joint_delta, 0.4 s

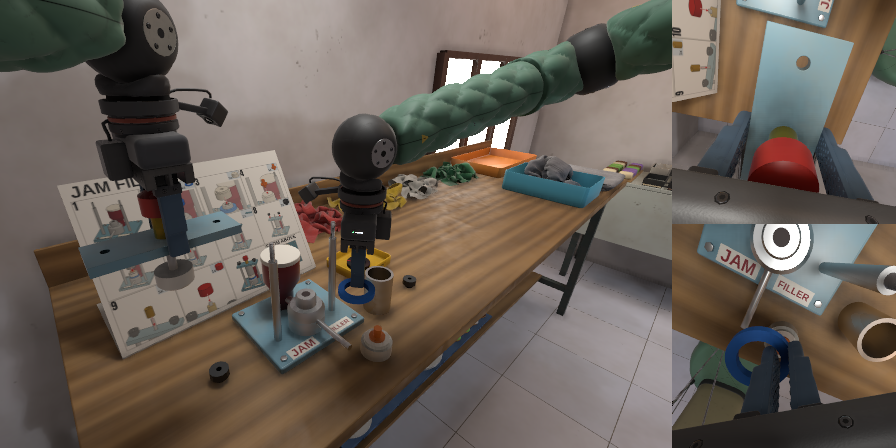R joints 70 32 -98 109 -113 78 -140, 645 -25 140, 0 0 -100, 65 -76 0, 10. L joints 74 49 -87 109 76 -84 -30, 726 220 262, 0 0 -100, -100 0 0, 58. Torso joints 890. Base. Camera 330 309 443, 68 -61 -42, -66 -75 2

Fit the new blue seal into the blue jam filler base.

R512444515380536489418490 L501500500501500498502490 B500500500
